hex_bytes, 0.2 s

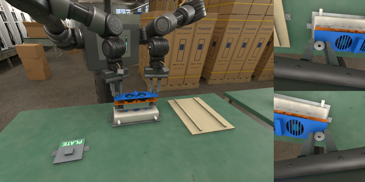R -91 306 533, 0 100 0, -81 0 -58, 25. L 95 307 571, 0 100 0, -100 0 -5, 25. Base. Camera 472, 1 48 88, 100 -2 0

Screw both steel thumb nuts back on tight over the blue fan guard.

802801832800800872FFC8007FC8318007FF871FF6800800800
